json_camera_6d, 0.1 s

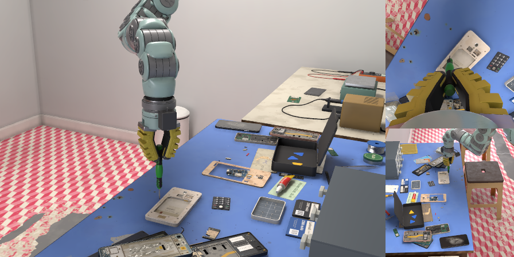R -71 52 892, -2 95 32, 90 -12 41, 7. Camera 472, 3 -94 -33
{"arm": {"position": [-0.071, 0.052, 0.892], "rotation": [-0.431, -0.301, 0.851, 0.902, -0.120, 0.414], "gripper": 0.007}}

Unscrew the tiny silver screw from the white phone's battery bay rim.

{"arm": {"position": [-0.070, 0.052, 0.892], "rotation": [0.043, -0.329, 0.944, 0.999, 0.031, -0.035], "gripper": 0.001}}
